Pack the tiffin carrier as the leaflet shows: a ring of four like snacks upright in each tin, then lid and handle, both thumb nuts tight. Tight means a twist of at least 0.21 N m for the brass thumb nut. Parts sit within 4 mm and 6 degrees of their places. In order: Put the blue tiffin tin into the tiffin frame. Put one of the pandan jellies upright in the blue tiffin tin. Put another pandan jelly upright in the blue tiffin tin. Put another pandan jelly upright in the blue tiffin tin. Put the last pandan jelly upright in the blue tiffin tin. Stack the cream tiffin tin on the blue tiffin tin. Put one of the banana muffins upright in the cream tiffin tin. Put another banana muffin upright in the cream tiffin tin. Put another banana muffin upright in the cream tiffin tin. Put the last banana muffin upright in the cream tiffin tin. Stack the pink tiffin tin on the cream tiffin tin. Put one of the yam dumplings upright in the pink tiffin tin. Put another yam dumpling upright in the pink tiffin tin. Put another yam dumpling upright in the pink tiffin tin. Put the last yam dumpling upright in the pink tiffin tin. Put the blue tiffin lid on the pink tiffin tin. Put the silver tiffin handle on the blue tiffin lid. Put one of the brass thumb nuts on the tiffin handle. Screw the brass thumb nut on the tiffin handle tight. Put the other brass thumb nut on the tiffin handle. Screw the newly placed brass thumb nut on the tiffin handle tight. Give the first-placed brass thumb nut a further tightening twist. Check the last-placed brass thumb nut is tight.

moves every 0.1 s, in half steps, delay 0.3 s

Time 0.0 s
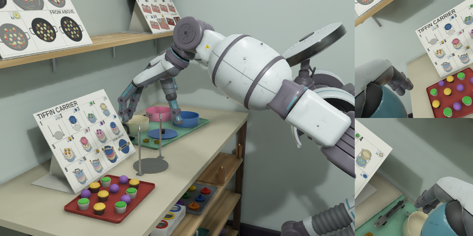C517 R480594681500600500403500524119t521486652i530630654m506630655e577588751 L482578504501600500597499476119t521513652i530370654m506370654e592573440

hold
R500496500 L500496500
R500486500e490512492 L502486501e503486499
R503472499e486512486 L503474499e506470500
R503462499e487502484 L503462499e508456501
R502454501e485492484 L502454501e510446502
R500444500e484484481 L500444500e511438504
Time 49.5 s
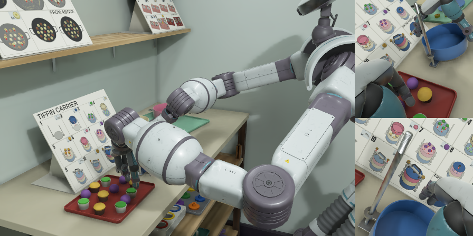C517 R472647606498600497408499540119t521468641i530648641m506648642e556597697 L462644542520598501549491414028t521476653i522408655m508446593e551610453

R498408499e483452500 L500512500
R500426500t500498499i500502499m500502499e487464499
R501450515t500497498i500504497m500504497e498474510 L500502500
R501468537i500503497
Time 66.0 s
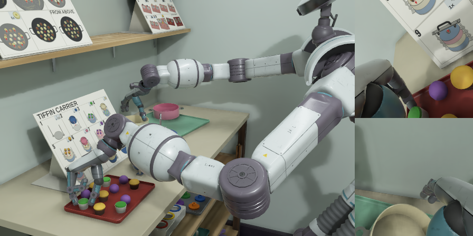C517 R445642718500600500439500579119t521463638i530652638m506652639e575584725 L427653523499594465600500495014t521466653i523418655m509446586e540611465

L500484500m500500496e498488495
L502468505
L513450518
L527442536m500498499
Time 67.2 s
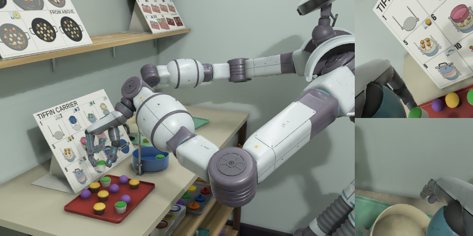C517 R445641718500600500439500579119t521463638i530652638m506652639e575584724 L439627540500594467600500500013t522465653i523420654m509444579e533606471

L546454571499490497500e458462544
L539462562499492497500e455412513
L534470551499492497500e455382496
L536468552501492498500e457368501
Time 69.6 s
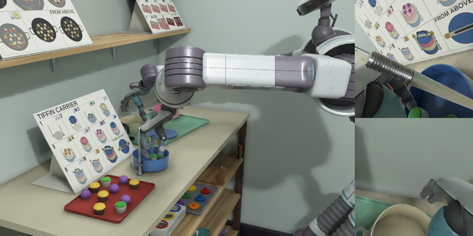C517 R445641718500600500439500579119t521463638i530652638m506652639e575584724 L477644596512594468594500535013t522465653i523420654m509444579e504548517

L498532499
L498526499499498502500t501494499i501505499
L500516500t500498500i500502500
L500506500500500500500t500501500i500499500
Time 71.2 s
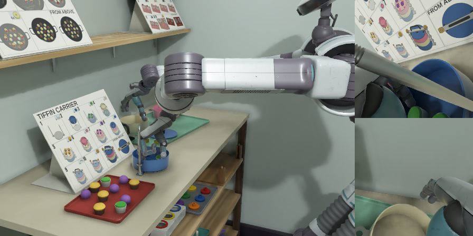C517 R445642718500600500439500579119t521463638i530652638m506652639e575584725 L477650596512594468593500536024t521473653i522411655m509446590e504552518

hold
L500478500e501482498
L500450500t500502500i500498500e502466494
L500418500e504452489
L502400501t500502500e506448483
L500388500e509434486
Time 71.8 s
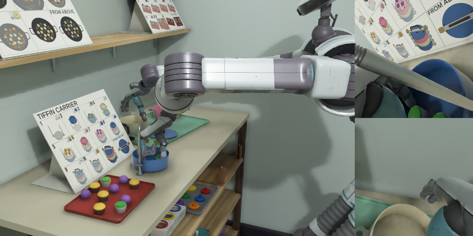C517 R445642718500600500439500579119t521463638i530652638m506652639e575584725 L477649596512594468593500536025t521473653i522411655m509445593e504551518

L500386500e515406495
L498386495e518404492
L497390486
L493410463e517466455
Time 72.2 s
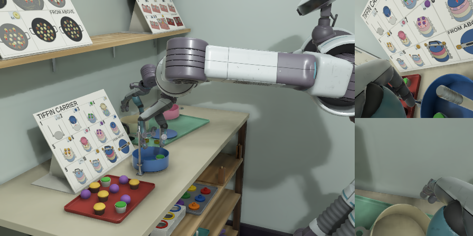C517 R445641718500600500439500579119t521463638i530652638m506652639e575584724 L477629596512594469593500536028t521475653i522409655m509445593e505540515

L484430441502498501500
L478472412512494502500
L475508396522488504500
L471532389528484506500e543536364
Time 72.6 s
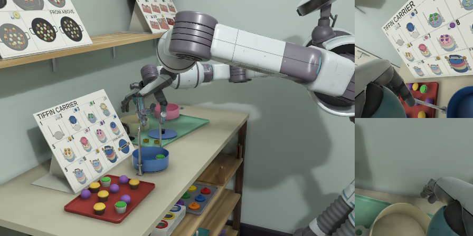C517 R445642719500600500439500579119t521463638i530652638m506652639e575585725 L476607593512594468593500536028t521475653i522409655m509445593e509524509

L473542389529484509500e551542365
L476548393530484511500e560546371
Re500500500 L479554396530484511500e566552377
L479558398529486513500e570558388
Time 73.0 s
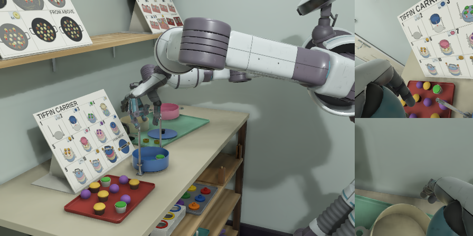C517 R445642718500600500439500579119t521463638i530652638m506652639e575584725 L471606574511598482591498542028t521475653i522409655m509445593e516528485

L478560400529486513500e576556394
L480564400529484513500e579556404
L479564402527484514500e579548415
L478568404521488512500e574542428
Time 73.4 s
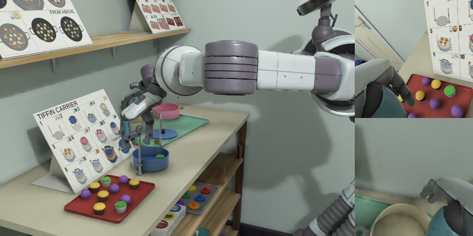C517 R445641718500600500439500579119t521463638i530652638m506652639e575584725 L466617553504600504586495551028t521475653i522409655m509445593e529539459

L477564408515492510500e567536442
L481562416e549526461
L482556429
L487546455
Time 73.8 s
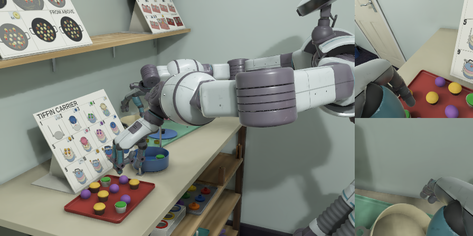C517 R445642718500600500439500579119t521463638i530652638m506652639e575585725 L461629535495598521581492558028t521475653i522409655m509445593e545549441

L493530478
L498514493
hold
hold
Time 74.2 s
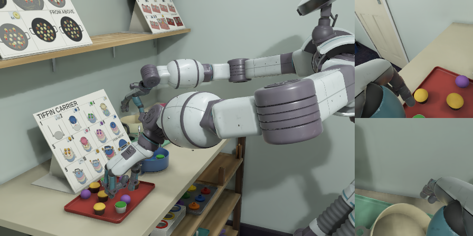C517 R445642718500600500439500579119t521463638i530652638m506652639e575585725 L457642518492596525580491560028t521475653i522409655m509445593e553553434

hold
L499514502
L499526502
L499532502
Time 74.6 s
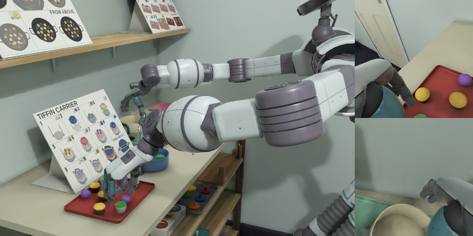C517 R445641718500600500439500579119t521463638i530652638m506652639e575584725 L457644517491596525580492560028t521475653i522409655m509445593e553554434

L497530501502500501500
L499528502
L500524500
L500512500
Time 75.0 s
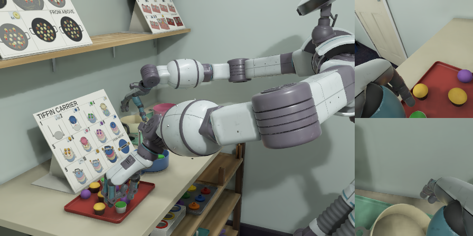C517 R445642718500600500439500579119t521463638i530652638m506652639e575584724 L457649518491596525580492560028t521475653i522409655m509445593e552555435

hold
L500500500
Lt500498500i500502500
Lt500495500i500505500
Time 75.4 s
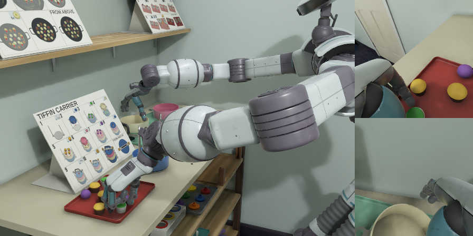C517 R445641718500600500439500579119t521463638i530652638m506652639e575584725 L457653518491596526580491560028t521475653i522409655m509445593e551557436

hold
Lt500496500i500505500
Lt500497500i500505500
Lt500497500i501505500
Lt500497500i501505500
Lt500499500i500502500
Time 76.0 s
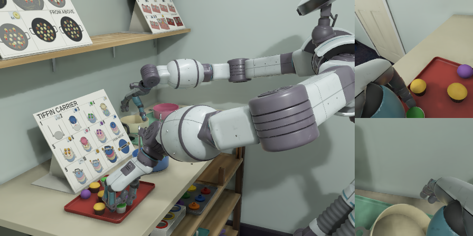C517 R445642718500600500439500579119t521463638i530652638m506652639e575584725 L457653518491596526580491560020t521470653i522414655m509445593e551557436

Lt501496499i501505499m500500498
Lt501492498i501508497m500501496
hold
Lt501490498i501509498m500500496
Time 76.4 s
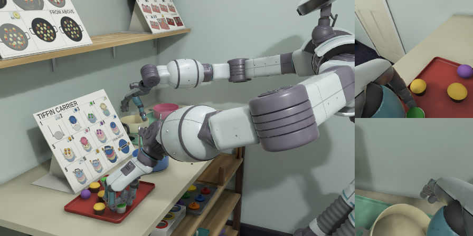C517 R445642718500600500439500579119t521463638i530652638m506652639e575584725 L457653518491596526580491560018t521469653i523417655m509445593e551557436

Lm500500496
Lm500500496
Lm500500496
L500496500
